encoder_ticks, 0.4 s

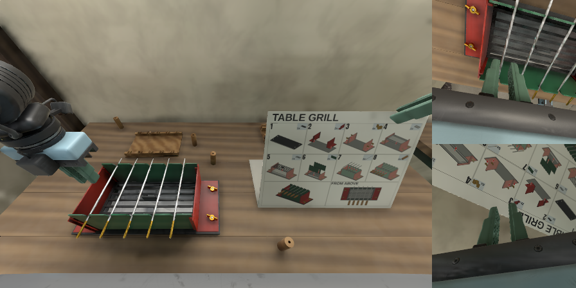R joints 137 78 -74 123 93 -97 4, 441 -376 313, 47 1 -88, -58 76 -30, 16. L joints 120 68 -76 130 -78 102 63, 373 298 183, -1 1 -100, 0 -100 -1, 15. Torso joints 396. Base. Head 0 47. Camera 198 0 480, 69 0 -73, 0 -100 0
3612,2937,1206,3446,3111,942,2097,16,3417,2827,1184,3530,1162,3214,2769,15,396,0,0,2048,2048,2578

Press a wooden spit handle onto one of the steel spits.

3612,2937,1206,3446,3111,942,2098,16,3416,2827,1184,3530,1162,3214,2768,15,396,-1,1,2021,2047,2577
